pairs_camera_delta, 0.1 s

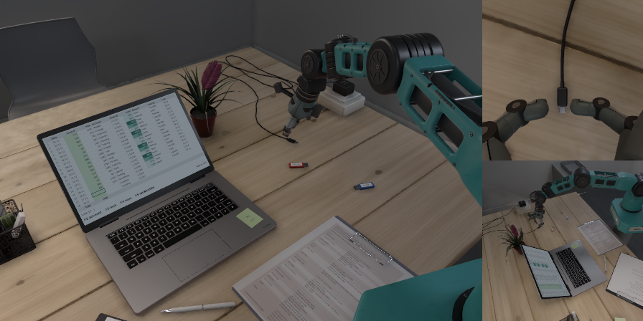R 140 -86 1131, -24 67 71, 50 -54 68, 18, tips 0 -20 107, 19 85 110, 0 13 107, -19 85 110. Camera 676, 1 -78 -63

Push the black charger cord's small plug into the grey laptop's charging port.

position x=-1 y=+2 z=+2 rotation rx=+0.2 ry=-0.1 rz=-0.1 grip=+4 thumb thumb_x=+0 thumb_y=+0 thumb_z=+1 index index_x=+0 index_y=+2 index_z=-1 middle middle_x=+0 middle_y=+5 middle_z=+2 ring ring_x=+0 ring_y=+1 ring_z=+0
